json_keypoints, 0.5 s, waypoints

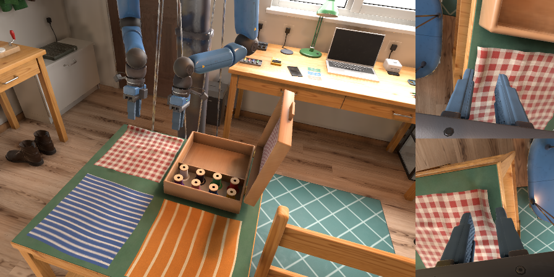R 317 -116 848, 26 0 -96, -96 0 -26, 30. L 317 72 848, 26 0 -97, 97 0 26, 30. Base. Camera 1122 377 1465, -77 -17 -62, -28 96 8
{"right": {"points": [285.0, -115.3, 963.4, 340.6, -115.7, 854.2, 292.4, -115.7, 841.1]}, "left": {"points": [285.5, 71.8, 963.6, 340.8, 71.8, 854.2, 292.5, 71.8, 841.2]}, "base": [0.0, 0.0, 0.000]}

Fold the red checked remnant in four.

{"right": {"points": [324.8, -108.0, 962.1, 386.2, -108.2, 851.5, 307.6, -108.3, 836.8]}, "left": {"points": [324.2, 66.6, 961.7, 385.6, 66.4, 851.1, 307.0, 66.3, 836.4]}, "base": [-0.1, -0.1, 0.000]}
